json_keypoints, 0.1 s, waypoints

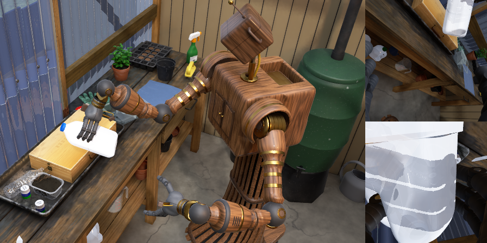R 770 -136 283, 49 12 -87, 10 98 19, 63, tips 0 -44 145, 23 37 146, 0 37 146, -23 37 146. L 579 293 256, 39 -85 -36, -43 -51 75, 123, tips 0 71 145, 23 -70 147, 0 -70 147, -23 -70 147. Camera 1011 1362 1504, -35 -72 -60, -92 38 8
{"right": {"points": [711.3, -149.8, 386.6, 765.4, -176.6, 274.8, 773.9, -95.1, 290.6], "thumb": [0.0, -44.1, 144.7], "index": [23.0, 37.2, 146.4], "middle": [0.0, 37.1, 146.3], "ring": [-23.0, 37.0, 146.2]}, "left": {"points": [532.7, 395.2, 298.8, 548.6, 256.8, 309.1, 609.9, 329.8, 202.4], "thumb": [0.0, 71.2, 145.2], "index": [23.0, -69.5, 147.0], "middle": [0.0, -69.5, 147.0], "ring": [-23.0, -69.5, 147.0]}}

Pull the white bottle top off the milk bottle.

{"right": {"points": [712.4, -148.8, 386.3, 767.3, -168.1, 275.8, 774.9, -101.0, 289.3], "thumb": [0.0, -24.2, 141.8], "index": [23.0, 26.9, 145.2], "middle": [0.0, 25.5, 144.5], "ring": [-23.0, 25.4, 144.5]}, "left": {"points": [555.4, 389.4, 283.5, 572.6, 251.7, 299.6, 633.9, 320.9, 190.5], "index": [23.0, -69.6, 146.9], "middle": [0.0, -69.6, 146.9], "ring": [-23.0, -69.6, 146.9]}}
